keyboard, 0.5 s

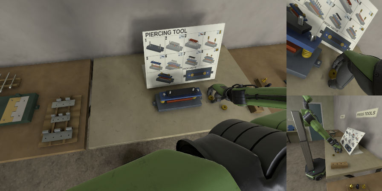R 396 669 386, 0 100 0, 1 0 100, 39, tips 15 20 124, 23 74 125, 6 74 125, -10 40 66. Base. Camera 684, 0 86 51, 100 0 0

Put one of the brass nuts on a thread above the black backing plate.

> x14 thumb 0 7 0 index 0 -8 0 middle 0 -10 0
